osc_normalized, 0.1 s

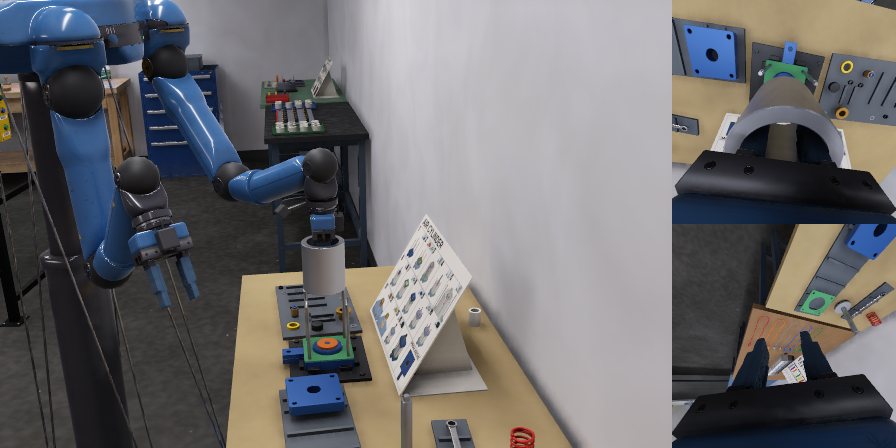R 384 -471 331, 40 -33 -86, 64 77 0, 43. L 549 -83 246, 0 0 -100, -29 96 0, 37. Base. Camera 904 -1527 843, -21 92 -32, 98 21 -3

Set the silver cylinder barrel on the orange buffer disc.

[0.000, 0.000, 0.000, 0.000, 0.000, 0.000, 0.08, 0.005, 0.002, -0.090, 0.000, 0.000, 0.000, 0.16, 0.000, 0.000, 0.000]
